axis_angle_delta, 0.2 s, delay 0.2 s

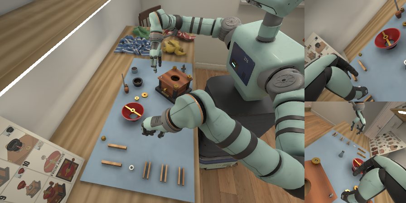R 517 -20 171, -15 13 -98, 49 87 4, 27, tips 12 12 105, 13 66 106, 5 36 62. L 572 319 153, -1 0 -100, -96 27 1, 18, tips 13 -18 104, 12 -61 105, 5 -37 62. Camera 598 555 594, -6 -65 -76, -100 9 0

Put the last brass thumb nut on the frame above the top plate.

right position: 7.1 3.3 -5.3; rotation: -0.29 -0.51 0.81 12.6; gripper: 1.8; thumb: 0.0 0.5 -0.1; index: 0.0 -0.6 -0.1; middle: 0.0 0.0 0.1
left position: -0.1 0.0 0.0; gripper: 1.8; thumb: 0.0 0.1 0.0; index: 0.0 -0.1 0.0; middle: 0.0 0.0 0.0
